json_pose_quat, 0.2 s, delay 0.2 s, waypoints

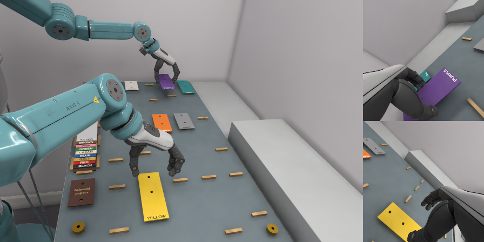R 498 -195 104, 0 0 -100, 100 0 0, 65, tips 15 7 124, 21 87 126, 4 87 125. L 637 374 77, 0 0 -100, -100 0 0, 52, tips 17 -15 125, 21 -82 126, 4 -82 126. Base. Camera 413 -629 512, 26 81 -52, 97 -24 10
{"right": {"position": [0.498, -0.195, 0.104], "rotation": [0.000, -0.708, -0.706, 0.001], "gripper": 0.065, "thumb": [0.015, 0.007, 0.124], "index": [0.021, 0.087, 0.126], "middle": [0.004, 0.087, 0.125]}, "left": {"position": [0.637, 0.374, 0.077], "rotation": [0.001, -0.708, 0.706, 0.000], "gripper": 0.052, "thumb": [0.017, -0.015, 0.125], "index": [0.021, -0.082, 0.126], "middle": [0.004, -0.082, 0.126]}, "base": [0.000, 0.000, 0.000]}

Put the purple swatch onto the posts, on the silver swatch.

{"right": {"gripper": 0.066}, "left": {"position": [0.595, 0.332, 0.091], "rotation": [0.000, -0.707, 0.707, 0.000], "gripper": 0.038, "thumb": [0.017, -0.022, 0.125], "index": [0.021, -0.077, 0.126], "middle": [0.004, -0.080, 0.125]}, "base": [0.001, 0.000, 0.001]}
